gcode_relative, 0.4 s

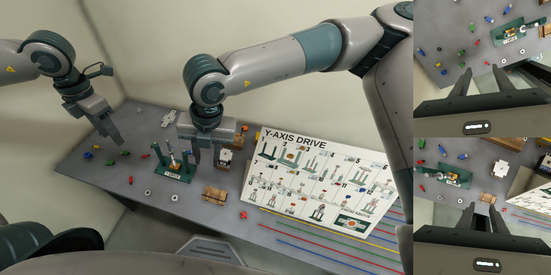R 371 50 998, 0 -1 -100, 0 -100 1, 42. L 406 372 1008, 0 -1 -100, -38 -92 1, 60. Base. Head 9 50. Camera 131 15 1398, 63 10 -77, 15 -99 0

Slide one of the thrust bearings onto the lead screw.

T1 G91 G1 X-32.1 Y63.2 Z-80.9
T2 G91 G1 X-1.2 Y7.6 Z-0.4 A-0.1 B0.1 C2.0 S59.9
